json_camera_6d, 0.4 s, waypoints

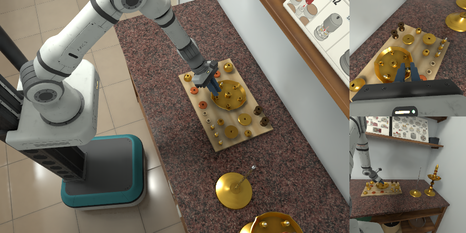R 176 -105 1124, 56 66 49, -55 75 -37, 14. Base. Camera 1060, -2 -45 -89
{"arm": {"position": [0.176, -0.105, 1.124], "rotation": [0.614, 0.062, -0.787, -0.551, 0.747, -0.372], "gripper": 0.014}, "base": [0.000, 0.000, 0.000]}

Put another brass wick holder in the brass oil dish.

{"arm": {"position": [0.188, -0.104, 1.160], "rotation": [0.613, 0.061, -0.788, -0.549, 0.750, -0.369], "gripper": 0.006}, "base": [0.000, 0.000, 0.000]}
